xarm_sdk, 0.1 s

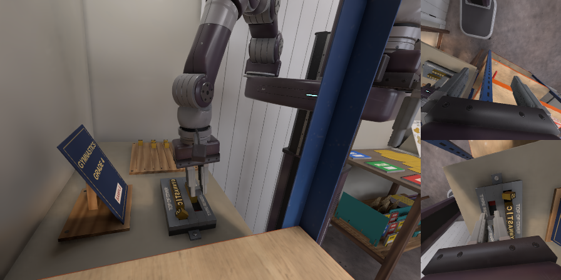R 439 -8 920, -13 2 -99, 94 -30 -13, 17. L 269 209 1111, 0 0 -100, 0 100 0, 94. Base. Camera 672 307 1166, -60 -74 -30, -79 60 11
right.set_servo_cartesian([439.1, -7.6, 919.5, -172.6, 0.9, 72.4])
right.set_gripper_position(154)
left.set_servo_cartesian([268.9, 209.5, 1110.7, 180.0, 0.2, 180.0])
left.set_gripper_position(850)
base.move(0.0, 0.0, 0.0)

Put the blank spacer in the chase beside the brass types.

right.set_servo_cartesian([440.0, -6.7, 915.8, -172.5, 0.4, 72.2])
right.set_gripper_position(91)
left.set_servo_cartesian([269.2, 208.8, 1110.8, 179.9, 0.2, 180.0])
